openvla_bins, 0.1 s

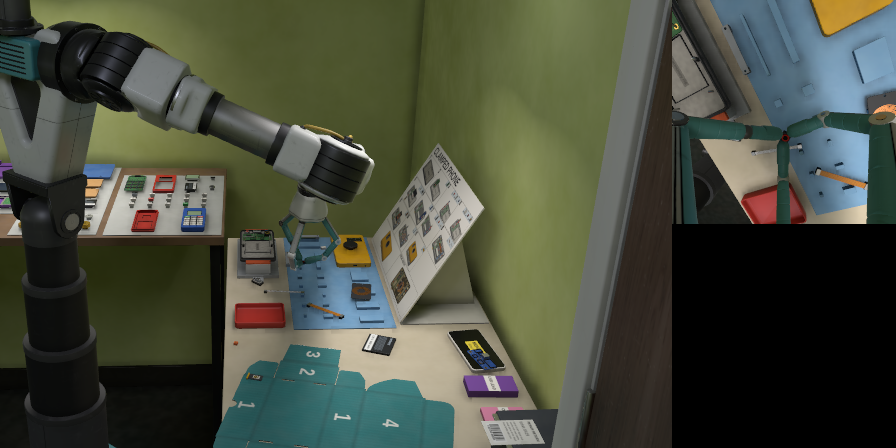R -80 106 1879, -13 87 48, 64 44 -62, 9, tips 0 -9 166, 11 5 167, -11 5 167. Base. Camera 1677, 4 -92 -39

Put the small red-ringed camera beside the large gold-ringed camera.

121 122 137 129 115 122 0 128 128 128 128 128 128 128 128 128 128 128 128
